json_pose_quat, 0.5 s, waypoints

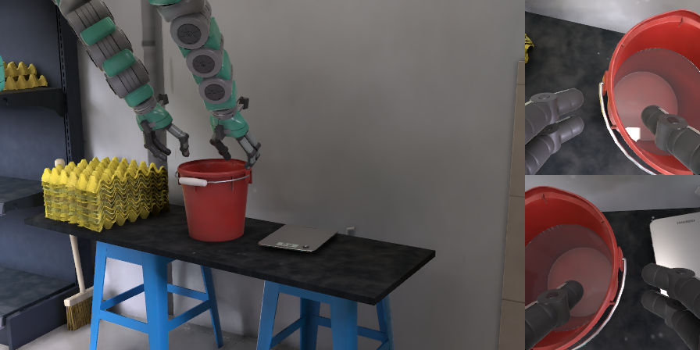R 648 369 603, 28 50 -82, 74 -66 -14, 45, tips 0 -31 146, 12 31 147, -12 31 147. L 508 493 603, 46 34 -82, 74 -66 14, 45, tips 0 31 146, 12 -30 147, -12 -30 147. Camera 351 -1177 897, 22 95 -21, 97 -23 -1
{"right": {"position": [0.648, 0.369, 0.603], "rotation": [0.181, -0.878, -0.373, -0.239], "gripper": 0.045, "thumb": [0.000, -0.031, 0.146], "index": [0.012, 0.031, 0.147], "middle": [-0.012, 0.031, 0.147]}, "left": {"position": [0.508, 0.493, 0.603], "rotation": [0.058, -0.863, -0.408, -0.292], "gripper": 0.045, "thumb": [0.000, 0.031, 0.146], "index": [0.012, -0.030, 0.147], "middle": [-0.012, -0.030, 0.147]}}

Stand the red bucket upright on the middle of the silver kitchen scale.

{"right": {"position": [0.667, 0.399, 0.539], "rotation": [0.183, -0.877, -0.372, -0.241], "gripper": 0.026, "thumb": [0.000, -0.020, 0.146], "index": [0.012, 0.021, 0.147], "middle": [-0.012, 0.021, 0.147]}, "left": {"position": [0.536, 0.515, 0.539], "rotation": [0.059, -0.863, -0.408, -0.292], "gripper": 0.025, "thumb": [0.000, 0.020, 0.146], "index": [0.012, -0.021, 0.147], "middle": [-0.012, -0.021, 0.147]}}
